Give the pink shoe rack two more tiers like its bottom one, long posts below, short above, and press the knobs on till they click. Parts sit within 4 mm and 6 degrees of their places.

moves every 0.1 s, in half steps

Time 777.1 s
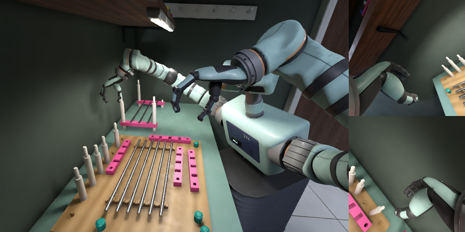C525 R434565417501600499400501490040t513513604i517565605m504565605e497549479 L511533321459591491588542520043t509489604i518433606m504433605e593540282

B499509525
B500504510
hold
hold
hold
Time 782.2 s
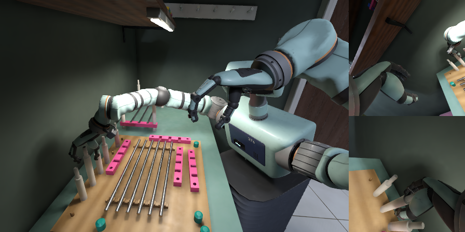C525 R429597360500600500404500472040t513513604i517565605m504565605e488562433 L516533315459591489587542524043t509489604i518433606m504433605e600540279

R502496500
R500496498
hold
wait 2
Rt500506501i501497501m499497501
Ri502497501
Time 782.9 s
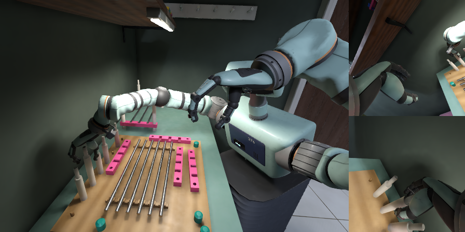C525 R429597360500600500404500472039t513513604i517565605m504565605e488562432 L516533315459591489587542524043t509489604i518433606m504433605e600540279

Rt500506501
Rt501507500i501497501m500497501
Rt501508500m500497501
Ri500497501
Rm500497501
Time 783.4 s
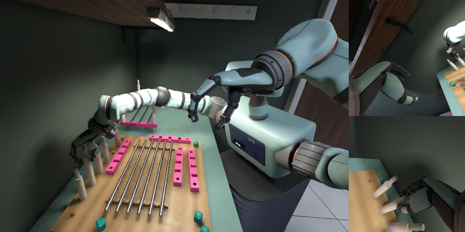C525 R429597360500600500404500472025t514523605i519561607m503561607e488562432 L516533315459591489587542524043t509489604i518433606m504433605e600540279

Ri499497500m500497500
Ri499496500m500496500
Ri499496500m500495500
Ri500496500m500496500
Ri500495499m500495499
